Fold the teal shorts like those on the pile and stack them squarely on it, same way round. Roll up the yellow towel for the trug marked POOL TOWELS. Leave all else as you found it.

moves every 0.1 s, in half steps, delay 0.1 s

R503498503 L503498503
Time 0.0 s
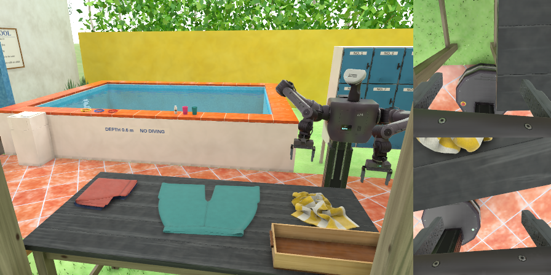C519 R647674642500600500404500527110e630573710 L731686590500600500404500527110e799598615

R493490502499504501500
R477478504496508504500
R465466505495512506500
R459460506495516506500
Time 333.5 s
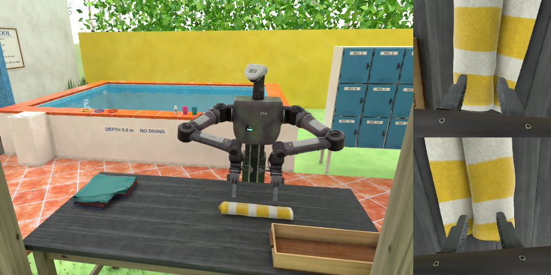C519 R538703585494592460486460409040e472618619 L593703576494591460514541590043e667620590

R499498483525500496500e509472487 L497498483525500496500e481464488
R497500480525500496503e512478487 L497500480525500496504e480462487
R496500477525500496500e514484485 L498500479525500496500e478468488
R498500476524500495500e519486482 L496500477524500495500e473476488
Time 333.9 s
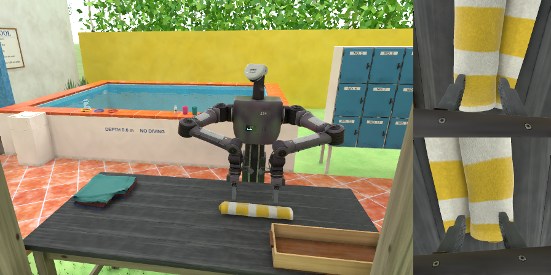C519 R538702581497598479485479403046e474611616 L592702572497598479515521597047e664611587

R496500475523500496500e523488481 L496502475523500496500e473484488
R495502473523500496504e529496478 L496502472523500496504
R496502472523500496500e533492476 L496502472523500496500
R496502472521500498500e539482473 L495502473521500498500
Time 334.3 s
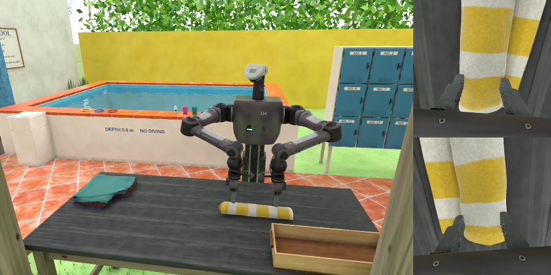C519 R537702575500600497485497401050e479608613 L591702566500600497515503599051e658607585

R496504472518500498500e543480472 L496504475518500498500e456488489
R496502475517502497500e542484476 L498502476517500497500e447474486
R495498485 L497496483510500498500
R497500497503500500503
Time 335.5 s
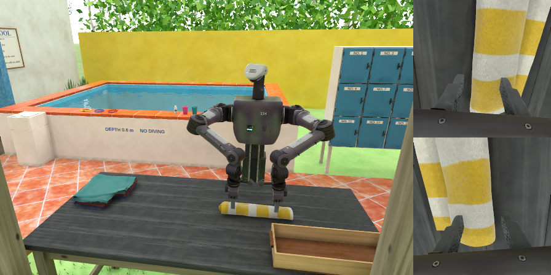C519 R536703567502599514485514402053e488604607 L590703559502599514515486598051e648604582

R500514500518500498500 L500514506518500498500e457500493
R499520499520500497500e547512479 L500518503520500497500e452506493
R499520501517500497500 L500520503517500497500
R501516501513500498500 L502518504514500497500
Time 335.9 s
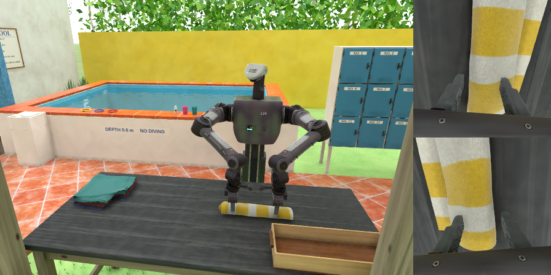C519 R536707567504596526485526405053e494605604 L590707559504597526515474595051e642604581

R502518504510500498500e538512486 L502516507510500498500
R500518503506500500500e532510489 L500518506
R499518501e522510494 L502520504
R500522503e520512494 L502522504500500500500
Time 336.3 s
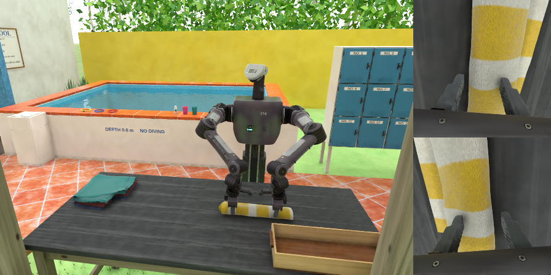C519 R536711567505594532485533407053e500608602 L590711560505595532515468594051e637608581

R500524503 L501524501
R500524503 L500524503
R500524503 L500524503
R500516506 L502516504
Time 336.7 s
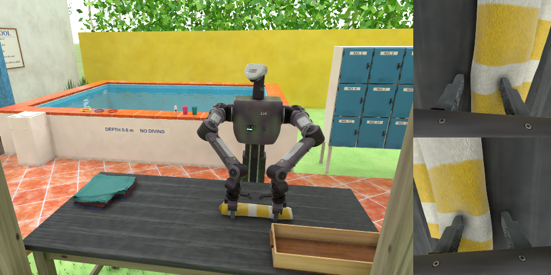C519 R536716567505594532485533407053e502610601 L590716560505595532514467593051e635611581

hold
R500508506500500500494 L500508503500500500494
hold
hold
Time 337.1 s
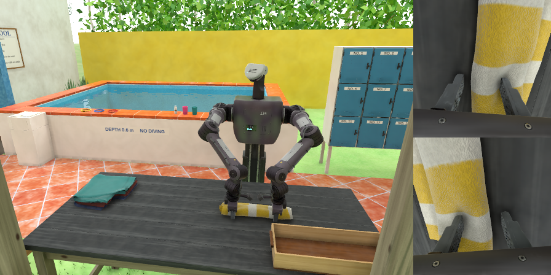C519 R536717567505594533485533407053e503611601 L590717560505594533514466593051e633612581

hold
R500508503497500500495 L501506501496500499497
hold
R499508501497500500494 L501508499497500500494
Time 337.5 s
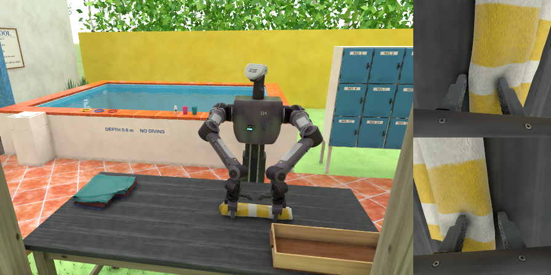C519 R536717567505594533485534407044e504611601 L590717561505594533514466593043e633612581

R499506504 L501506501
R499506504496500502494 L502506504496500502494
R500506506 L503506506
R500504506497500500494 L503504506497500500494
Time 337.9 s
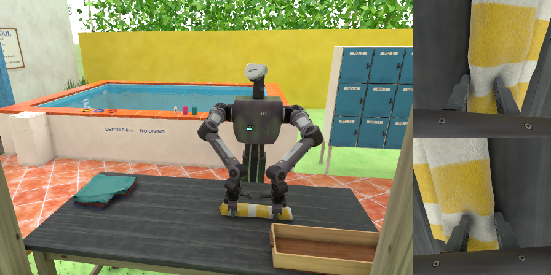C519 R536716568505594533485534407034e503611601 L590716561505594533515467593034e634612581

R500504508 L503504508
R500506508497500500494 L503506508497500500494
R499504510 L503504508
R499504510499500501494 L503504508500500500494
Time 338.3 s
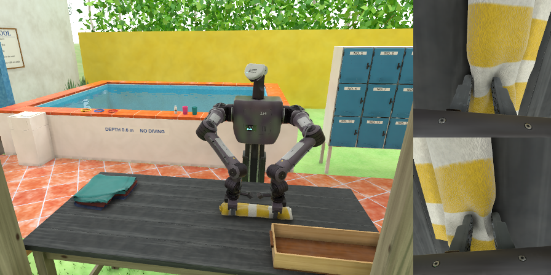C519 R536716569506594533485533407026e501610601 L590716562505595532515467593027e636612581

R499506510 L503504511
R499506510500500500494 L505506510499500499494
hold
hold
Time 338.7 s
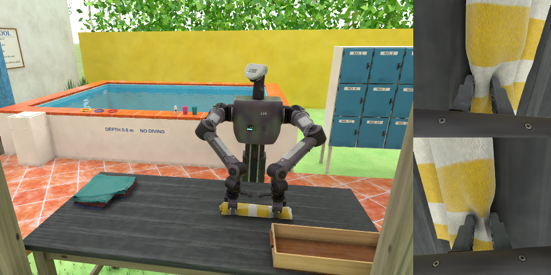C519 R536715570506594532485533407021e500610602 L591715563505595532515468594023e637611581

hold
R497506494494498503494 L501504493496500502494
R495502479489498503500 L498502479490500502500
R493502466486500503500 L496502466486500500500
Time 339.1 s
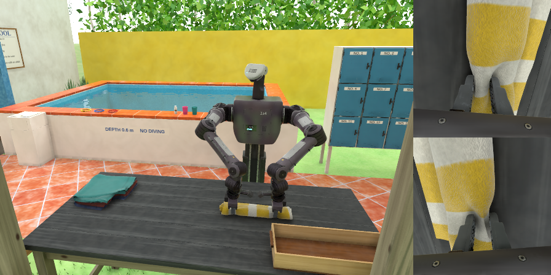C519 R536715569505595530486531406020e499610602 L590715562504595530515470594022e637611581

R492502459484502502500 L494500459484500502500
R491502456484500502494 L496500455484500502494
R491500456483500503500 L496500455482500502500
R492500459482500505504 L496500458482500502504
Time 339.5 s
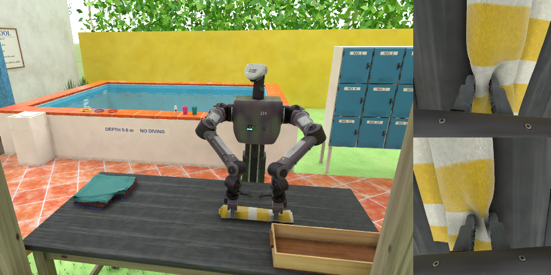C519 R535715560504598521485521403018e500609602 L589715553503598520515479597021e637610581

R493498461483500503500 L494498459483500503500
R493500461484500502500 L496500461484500502500
R493498466484500502500 L497498468484500502500
R495490485483500503500 L498490484484500502504e513486501
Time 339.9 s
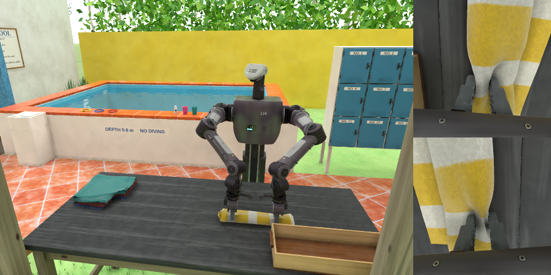C519 R534714552502599510485511402018e500608602 L588714545501600510515490598020e636609581

R497480503480500503504e465476508 L501480501482500502500
R499478516477500504500 L505476513479500502500
R502478518477500504500 L503478517477500504504
R504486523480500503504 L505486521479500505500
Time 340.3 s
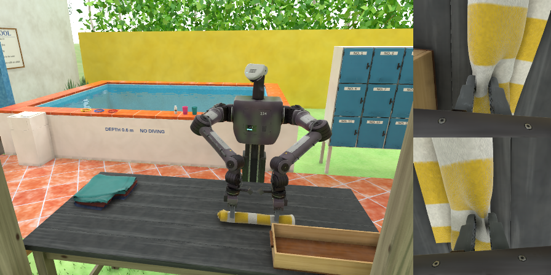C519 R533710552499600496485496401017e493603604 L588710545500600496516504599018e643604581

R502488521479500502500 L505488521479500505504
R502492524477500504500 L504492523479500502500
R502494527477500504500 L504494525476500502500
R504494528477500504500 L505496527476500502500
